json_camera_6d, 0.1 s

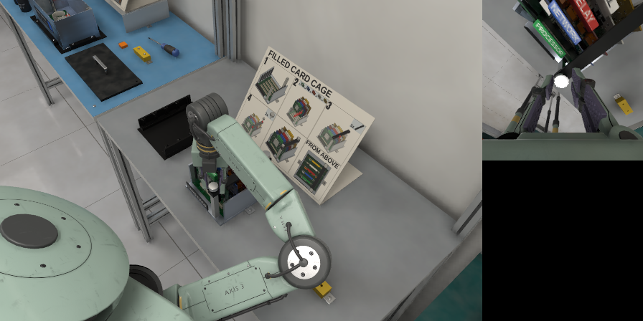R -71 58 1043, 0 65 76, 100 3 -3, 32. Base. Camera 989, 0 -65 -76
{"arm": {"position": [-0.071, 0.058, 1.043], "rotation": [0.046, -0.761, 0.647, 0.999, 0.033, -0.032], "gripper": 0.032}, "base": [0.000, 0.000, 0.000]}

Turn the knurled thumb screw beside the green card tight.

{"arm": {"position": [-0.071, 0.057, 1.044], "rotation": [-0.027, -0.762, 0.647, 1.000, -0.022, 0.015], "gripper": 0.032}, "base": [0.000, 0.000, 0.000]}
